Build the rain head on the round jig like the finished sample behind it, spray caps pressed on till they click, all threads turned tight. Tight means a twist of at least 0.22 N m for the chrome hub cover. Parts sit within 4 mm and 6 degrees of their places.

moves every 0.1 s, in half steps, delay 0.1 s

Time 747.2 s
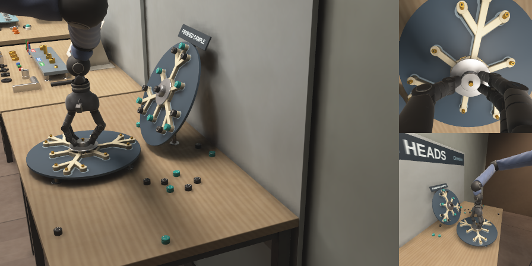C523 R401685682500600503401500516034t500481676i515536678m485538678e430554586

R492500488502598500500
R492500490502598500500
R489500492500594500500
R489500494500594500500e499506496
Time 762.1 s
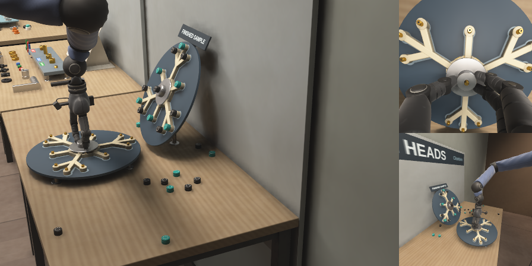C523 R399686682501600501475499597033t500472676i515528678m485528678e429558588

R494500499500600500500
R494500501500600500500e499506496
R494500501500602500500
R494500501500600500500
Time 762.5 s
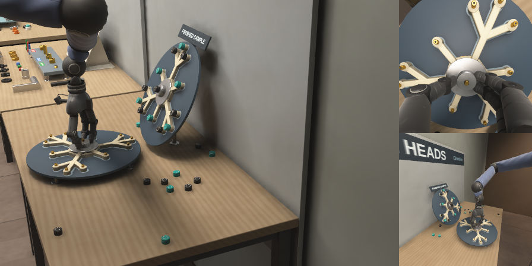C523 R398686683501600500546499589033t500472676i515528678m485528678e429559588

R496500501500584500500
R496500501500556500500
R496500499500528500500e501496494
R496500499500510500500
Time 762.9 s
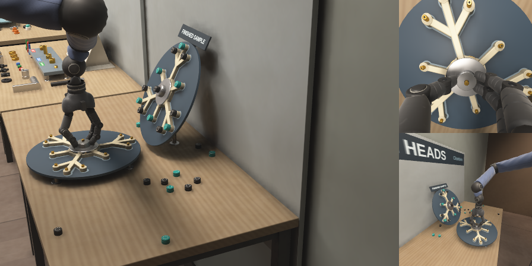C523 R398686683501600500585499553033t500472676i515528678m485528678e429560588

hold
hold
R496496499500498500500t500510497i500492498m500492498
R496494499500494500500t500501500i500499500m500499500
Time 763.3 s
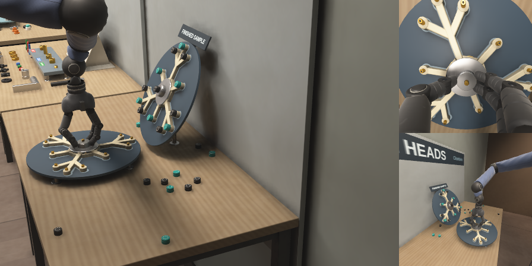C523 R398686683501600500585499553033t500472676i515528678m485528678e429560588

R496492499500486500500t500499500i500501500m500501500
R496490499500474500500t500497500i500502500m500502500
R498492500500444500500t500497500i500503500m500503500
R498494500500416500500t500497500m500503500
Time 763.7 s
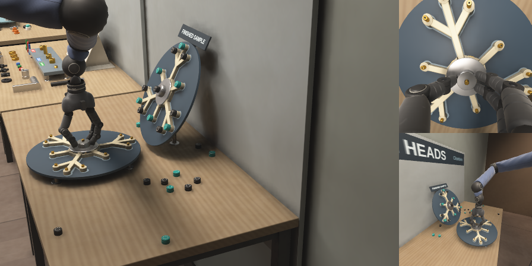C523 R398685683501600500571499570040t500469676i515531678m485531678e429559587

R498496500500404500500e500494498
R498498500500402500500t500498500
R500498500500402500500i500501500
R500498500500402500500e502490502
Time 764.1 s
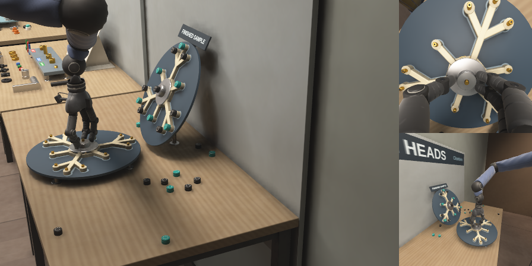C523 R398685683500600501516499599043t500466676i515533678m485533678e429558588

R500496500500402500500t500499500
R498496500500402498500
R498498500500402498500
R498498500500400500500e500496502
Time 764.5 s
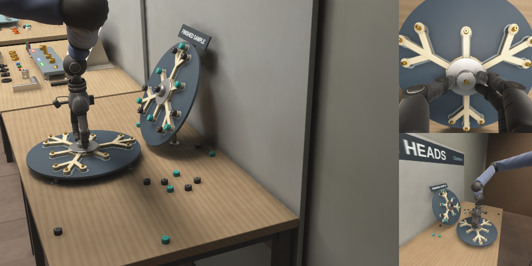C523 R399685683501600501439500580045t500465676i515533678m485533678e429557588

R498496502498402500500
R498496502500402500500
R498498502500400500500e502492502
R500498502500400500500
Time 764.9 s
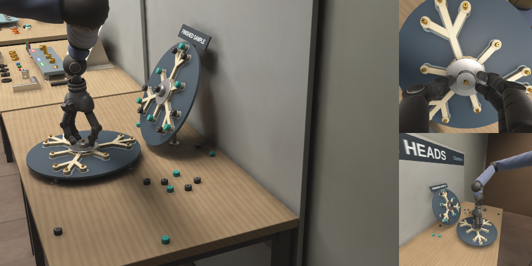C523 R399685683500600500404500528045t500465676i515533678m485533678e430555589

R498496502500402498500
R496496501500402498500
R496496501500402500500e502490500
R498496502500402500500
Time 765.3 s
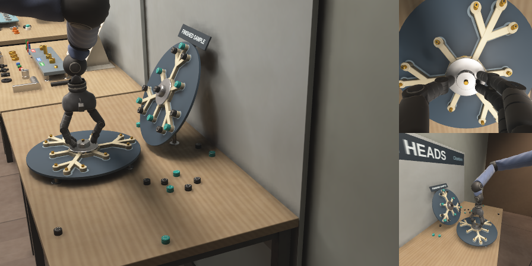C523 R399685683501600501409501457045t500465676i515533678m485533678e430554590

R498496502500402500500
R496498501500402500500
R494498499500402500500e501492504
R494498499500400498500
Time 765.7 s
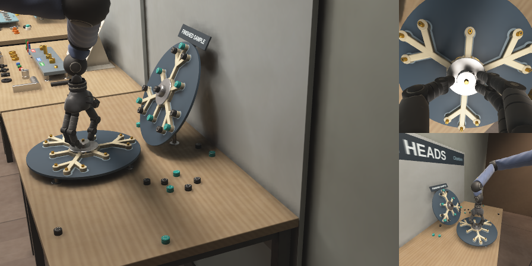C523 R399685684500600501460501408045t500465676i515533678m485533678e431553591

R496496499500400498500
R496496499500402500500
R496498499500404500500e500494502
R494498497500402500500t500501500i500499500m500499500
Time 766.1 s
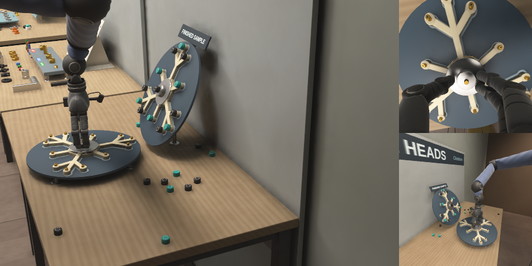C523 R398685684500600501540500408045t500465676i515533678m485533678e431552592

R496496499500402500500t500505500i500495500m500494500
R496496497500402500500e500494502
R496498497500402500500t500505500i500495500m500494500
R496502499500404500500t500501500i500495500m500500499
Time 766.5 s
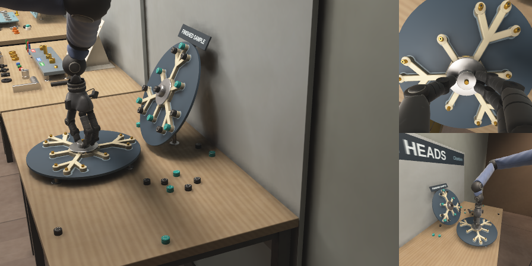C523 R398685683500600501590500457037t500469677i515530678m485528679e431550592

R496502499500424500500t500506498i500494498m500495498
R496502499500498498500t500513496i500489497m500489497e500500500
R498498502500566498500t500519493i500485495m500484495
R498498502500594500500
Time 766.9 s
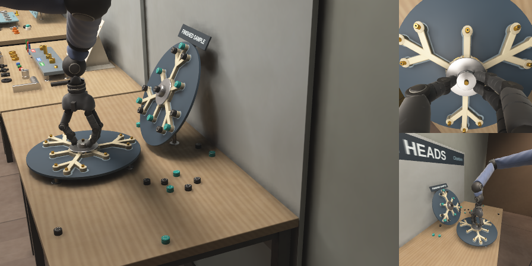C523 R398686683501600501594499465034t500471676i515528678m485527678e431550593

R498498502500600500500t500519494i500485496m500485496e499506494
R498496502500602500500
R500496502500600500500
R500498500500598500500t500518494i500485495e500504492
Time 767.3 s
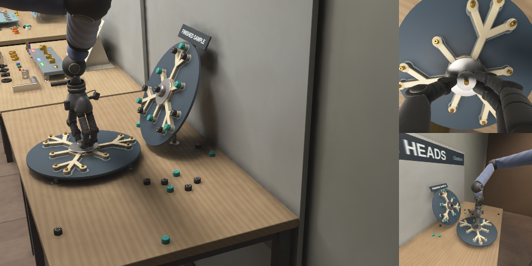C523 R398686683501600500554500416033t500472676i515528678m485527678e431552593

R500498500500598500500
R500496500500600498500
R500496498500598498500
R500498498500600500500e498506489
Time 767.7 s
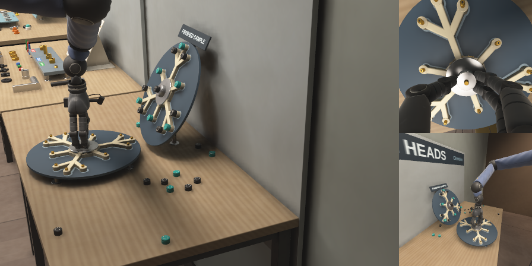C523 R399686684501600500485500401033t500472676i515527678m485527678e431553592

R500498498500600500500
R498496498500600500500
R498496498500600500500e497506493
R498498498500598500500
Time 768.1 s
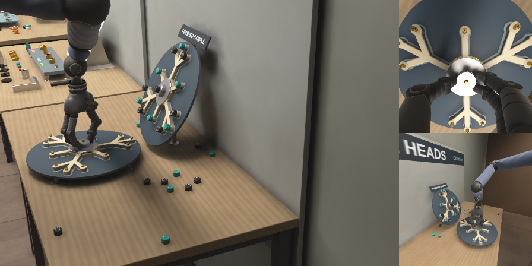C523 R399686683500600501423501437033t500471676i515527678m485527678e430555590

R499498496500600498500
R497496495500598498500e497506493
R497496495500600500500
R497498495500600502500
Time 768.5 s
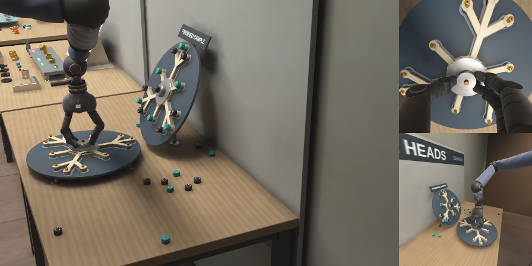C523 R399686683501600501400501504033t500471676i515527678m485527678e430556589

R497498495500598500500e498502498
R494496497500600500500
R494496497500600500500
R494498497500598500500
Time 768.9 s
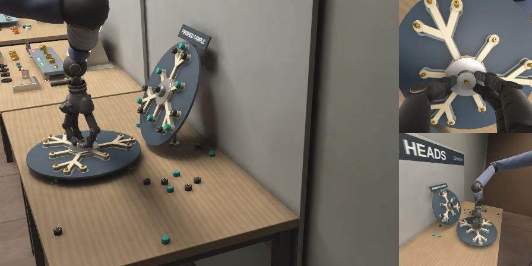C523 R399686683501600501429500570033t500471676i515527678m485527678e429557588

R494498497500598500500
R494496499500598500500e499504494
R492496498500600500500
R492498498500598500500
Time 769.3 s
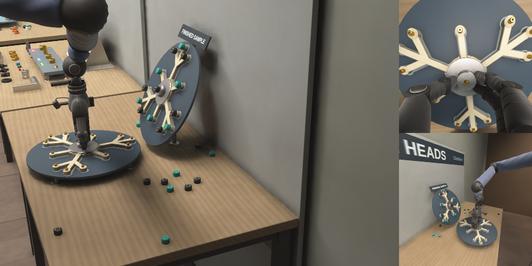C523 R399686683501600501503499600033t500472676i515527678m485527678e429559588

R494496499500598502500e499502496
R494496501500600500500
R494496501500598500500
R494496501502586500500
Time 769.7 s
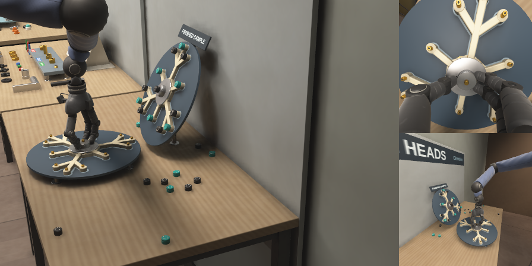C523 R398686683501600500561499579033t500472676i515528678m485527678e429560588

R494496501502554500500
R496496501500528500500
hold
hold
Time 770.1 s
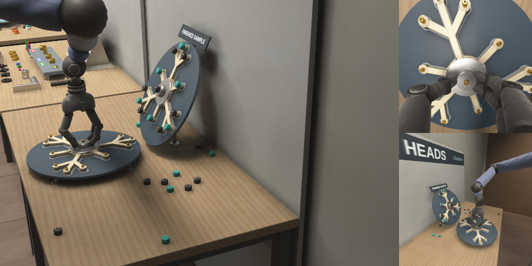C523 R398686683500600500585500552033t500472676i515528678m485527678e429561587

R496496501500498500500t500515495i500488496m500488496
R496494499500494500500t500506499i500495499m500495499e501494496
R496492499500484500500t500499500i500501500m500501500e503488496
R496490499500472500500t500498500i500502500m500502500
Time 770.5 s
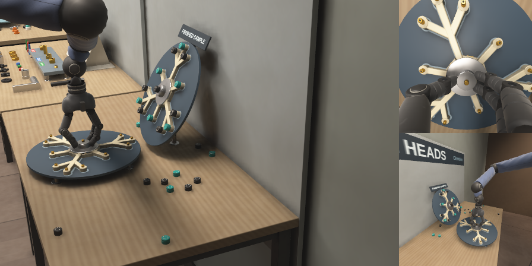C523 R398686683500600500584500554034t500471676i515529678m485528678e429560588

R496490499500444500500t500497500i500502500m500503500
R496494499500416500500t500496500i500503500m500503500
R498498500500404500500t500497500
R500498500500402500500e501494496
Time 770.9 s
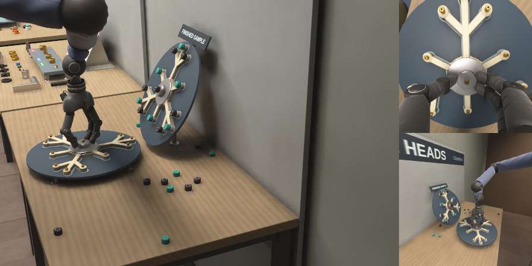C523 R398685683500600500550500586042t500467676i515532678m485532678e429559588

R500496500500400500500m500502500
R500496500500402500500t500499500e502488498
R498498500500402500500
R498496500500400500500
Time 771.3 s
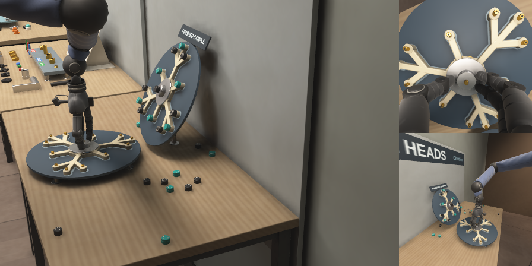C523 R399685683500600500472500596045t500466676i515533678m485534679e429557588

R500496500500402498500
R500496502500402498500e502490498
R498498502500402500500
R498498502500400500500
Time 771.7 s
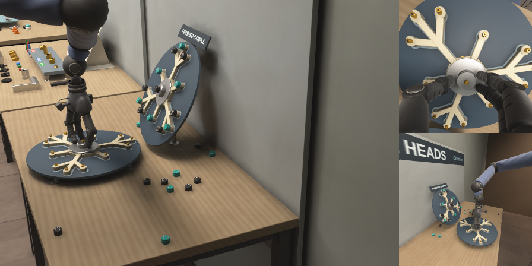C523 R399685683501600501415500553045t500466676i515533678m485534679e430556589

R498498502500402500500
R498496502500402500500e502492502
R498496502500402500500
R498496502500404498500
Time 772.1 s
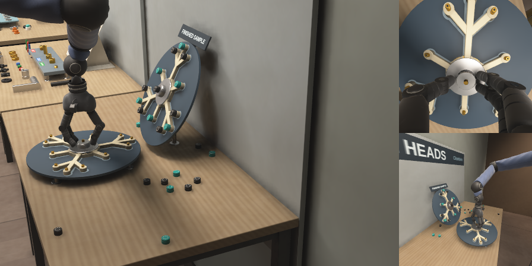C523 R399685683500600501400500492045t500466676i515533678m485534679e430555590

R496496501500402498500
R496496501500402500500e501492504
R496498499498402500500
R496498501500402500500
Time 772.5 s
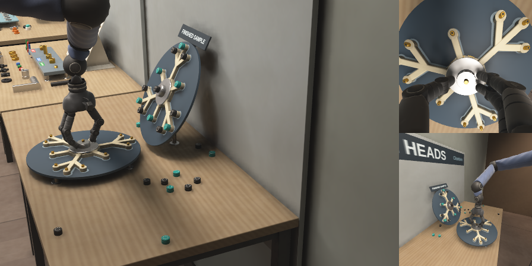C523 R399685683501600500437501422045t500465676i515533678m485534679e430554591

R494498501500402500500e500496500
R496496499500402500500
R496496499500402500500
R496498499500402500500e502492502
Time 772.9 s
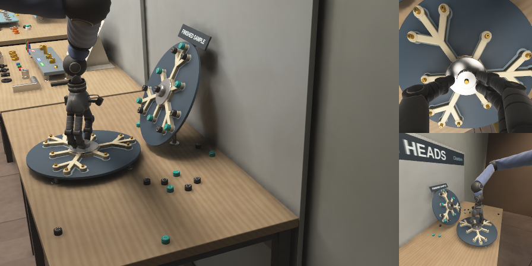C523 R398685684500600500496500400045t500465676i515533678m485534679e431553592

R496496499500404498500
R496496499500402498500i500499500m500498500
R494496497500402500500t500505500i500494500m500494500e500490498
R496496497500402500500
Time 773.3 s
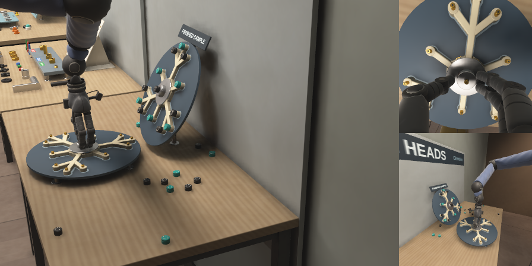C523 R398685683501600501563500422044t500466676i515533678m485533679e431551593

R496498497500402500500i500494500m500494500
R496502497500402500500t500505500i500500499m500498499
R496504499500426500500t500506498i500494498m500495498
R496502501500498500500t500513496i500488496m500490497e500502502
